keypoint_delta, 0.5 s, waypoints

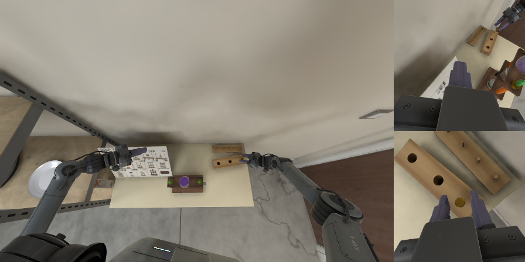R 330 940 205, -49 82 29, 52 0 86, 38. L -276 666 188, 76 50 42, 48 0 -87, 0. Base. Head 11 66. Camera 1038, 0 91 41, 100 0 0

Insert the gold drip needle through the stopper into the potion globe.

R498502501521501533482501468 L500500500503500496498500504 B500500500 E499500
